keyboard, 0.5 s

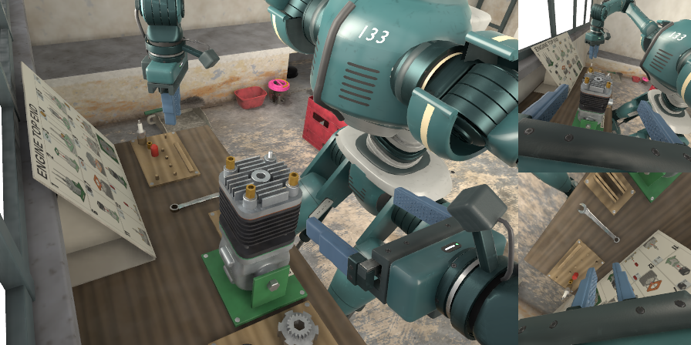R -146 415 682, 1 100 1, -10 1 -100, 26. L 131 293 298, -44 26 86, 89 0 46, 110. Base. Camera 1366, 4 63 78, 100 -6 0

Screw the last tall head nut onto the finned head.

R> a54 f50 w89
